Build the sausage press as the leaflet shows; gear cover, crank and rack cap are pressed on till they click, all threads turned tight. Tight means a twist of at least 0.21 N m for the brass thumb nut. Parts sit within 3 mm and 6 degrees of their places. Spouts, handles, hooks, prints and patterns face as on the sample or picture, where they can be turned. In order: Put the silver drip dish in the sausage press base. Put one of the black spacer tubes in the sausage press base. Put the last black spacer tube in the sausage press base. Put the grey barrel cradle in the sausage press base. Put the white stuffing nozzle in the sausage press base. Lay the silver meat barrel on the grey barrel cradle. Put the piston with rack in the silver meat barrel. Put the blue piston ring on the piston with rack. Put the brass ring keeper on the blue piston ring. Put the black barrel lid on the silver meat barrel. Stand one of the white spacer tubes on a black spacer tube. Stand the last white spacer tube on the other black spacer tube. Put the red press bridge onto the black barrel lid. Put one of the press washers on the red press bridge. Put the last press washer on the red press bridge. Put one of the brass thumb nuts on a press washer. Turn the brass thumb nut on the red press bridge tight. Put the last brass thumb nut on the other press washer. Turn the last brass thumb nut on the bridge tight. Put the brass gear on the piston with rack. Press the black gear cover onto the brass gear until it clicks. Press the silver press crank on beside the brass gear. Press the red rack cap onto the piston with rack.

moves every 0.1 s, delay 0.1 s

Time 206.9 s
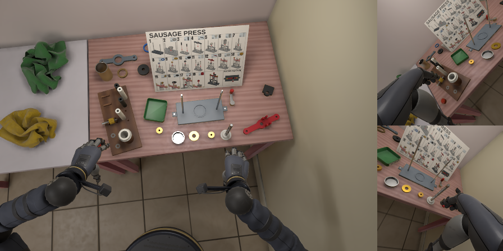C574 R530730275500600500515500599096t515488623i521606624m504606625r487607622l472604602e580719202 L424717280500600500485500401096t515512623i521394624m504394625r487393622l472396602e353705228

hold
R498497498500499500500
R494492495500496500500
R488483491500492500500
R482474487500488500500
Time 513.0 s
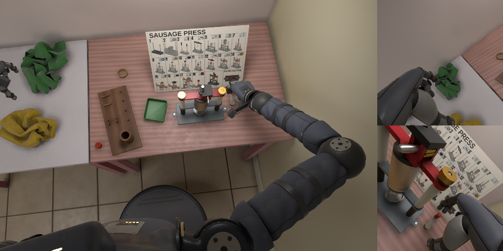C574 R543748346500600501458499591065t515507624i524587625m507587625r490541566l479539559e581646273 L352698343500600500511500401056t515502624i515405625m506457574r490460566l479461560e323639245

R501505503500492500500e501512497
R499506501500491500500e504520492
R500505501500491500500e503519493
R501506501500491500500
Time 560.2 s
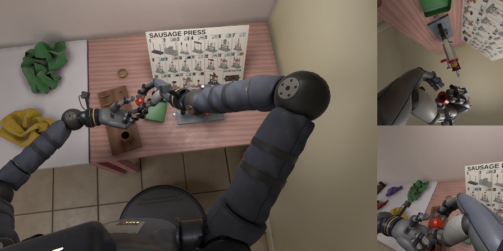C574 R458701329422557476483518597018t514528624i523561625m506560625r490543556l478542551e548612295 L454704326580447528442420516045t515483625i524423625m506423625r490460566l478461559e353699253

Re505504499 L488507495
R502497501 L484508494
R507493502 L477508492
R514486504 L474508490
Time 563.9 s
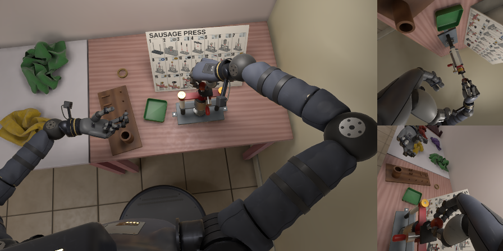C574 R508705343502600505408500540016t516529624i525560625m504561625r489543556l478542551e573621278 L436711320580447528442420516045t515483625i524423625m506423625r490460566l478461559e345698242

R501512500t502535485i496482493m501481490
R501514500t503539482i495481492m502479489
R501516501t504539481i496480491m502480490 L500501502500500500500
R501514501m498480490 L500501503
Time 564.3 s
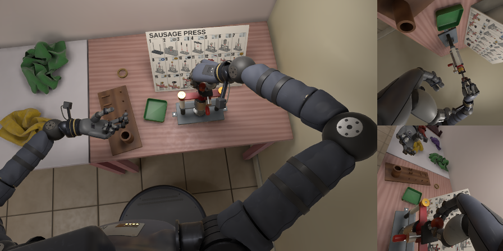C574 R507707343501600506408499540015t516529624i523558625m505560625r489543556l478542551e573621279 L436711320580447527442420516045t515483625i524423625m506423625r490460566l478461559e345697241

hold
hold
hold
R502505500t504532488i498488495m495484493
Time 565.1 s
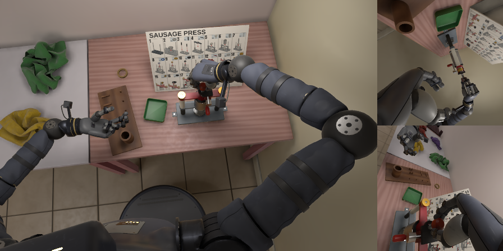C574 R508707343502600505408500540019t515526624i524558624m510561625r489543556l478542551e573621279 L436711320580447528442420516045t515483625i524423625m506423625r490460566l478461559e345698241

Rt500497499i500504500m501503499
Rt500491500i500514501m500513500r500498504l500500503
R500499501t500494501i500515501m498512500r500499504l500499503
R501493503t500497501i500510501m498508500r500498507l501498506
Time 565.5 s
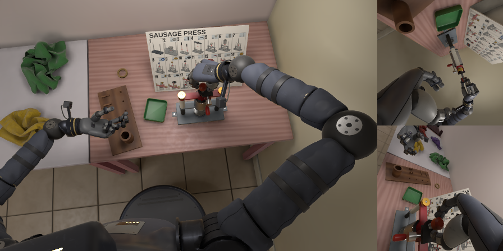C574 R508707343502600505408500540038t515518624i524570625m510573625r490541559l478541553e573621279 L436711320580447527442420516045t515483625i524423625m506423625r490460566l478461559e345697242

R503487505t500501500m497501500
R510481506m497499500r500500504l500500503
R518477505r500500502l500500502
R528474502r500500502
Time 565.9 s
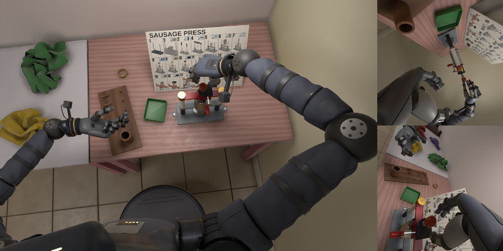C574 R512700346502600505408500540039t515519624i524574625m507574625r490541564l478540558e575620276 L436711320580447527442420516045t515483625i524423625m506423625r490460566l478461559e345697242

R536473500
R541473498l501500501
R543474497r500500501
R545477495
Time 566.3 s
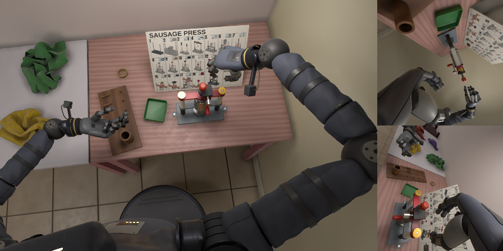C574 R527690345502600506408499540039t515519624i524573625m507574625r490540565l478539559e581621268 L436711320580447527442420516045t515483625i524423625m506423625r490460566l478461559e345697242

R546480493
R546483492
R544485492
R538488493
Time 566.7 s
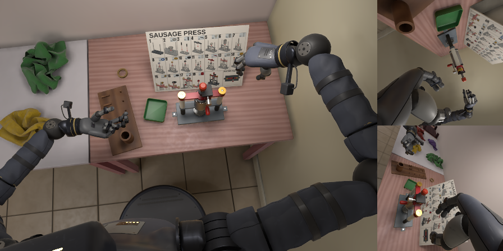C574 R546681342502600506408499540039t515519624i524573625m507574625r490540566l479540559e587625257 L436711320580447527442420516045t515483625i524423625m506423625r490460566l478461559e345697242

R530490494
R520493496
R513495497
hold
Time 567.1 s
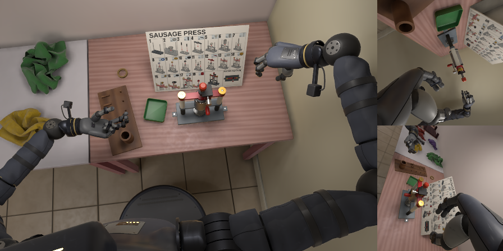C574 R558677339502600506408499540039t515519624i524573625m507574625r490540566l479540559e590629252 L436711320580447527442420516045t515483625i524423625m506423625r490460566l478461559e345697242

hold
R500500500
hold
hold
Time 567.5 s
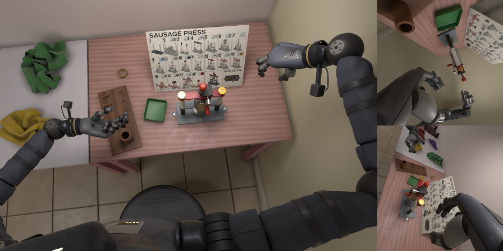C574 R559677339502600505408500540039t515519624i524573625m507574625r490540566l479540559e590629252 L436711320580447527442420516045t515483625i524423625m506423625r490460566l478461559e345697242

hold
hold
hold
hold
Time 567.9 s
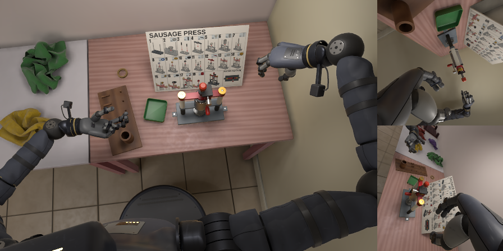C574 R559677339502600505408500540039t515519624i524573625m507574625r490540566l479540559e590629252 L436711320580447527442420516045t515483625i524423625m506423625r490460566l478461559e345697242

done
